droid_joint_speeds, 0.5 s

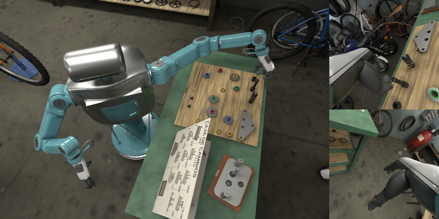R joints 31 42 -22 144 31 -107 48, 425 -226 17, -10 0 -100, 100 0 -10, 96, tips 15 -12 123, 21 106 124, 4 106 125. L joints 121 121 -78 65 94 -77 -35, 202 789 147, 3 1 -100, -91 -41 -3, 13, tips 17 -27 107, 17 -67 108, 6 -44 74. Torso joints 170. Base. Camera 741 138 1026, -49 8 -87, 26 96 -6

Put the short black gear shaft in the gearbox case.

[0.00, 0.00, 0.00, 0.00, 0.00, 0.00, 0.00, 0.00, 0.000, 0.000, 0.000, 0.000, 0.000, 0.000, 0.000, 0.000, 0.000, 0.01, -0.02, -0.01, -0.11, 0.02, 0.00, -0.11, 0.87, 0.000, 0.000, 0.000, 0.000, 0.000, 0.000, 0.000, 0.000, 0.000, 0.000, 0.000, 0.000, 0.000]
